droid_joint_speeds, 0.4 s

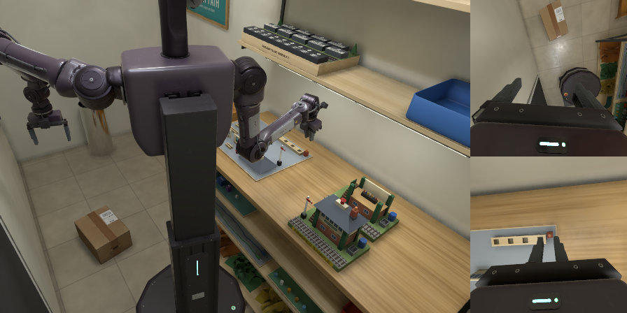R joints 3 5 66 100 -8 -89 15, 275 -641 123, 12 -26 -96, -95 -31 -4, 20. L joints -48 121 12 95 -48 17 118, 436 461 173, 0 0 -100, 0 -100 0, 110. Torso joints 860. Base. Camera -838 134 941, 76 -28 -59, -31 -95 5

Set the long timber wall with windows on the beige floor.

[-0.02, -0.10, -0.45, 0.06, 0.46, 0.06, 0.67, 0.82, 0.00, 0.00, 0.00, 0.00, 0.00, 0.00, 0.00, 0.00, 0.000, 0.000, 0.000, 0.000]
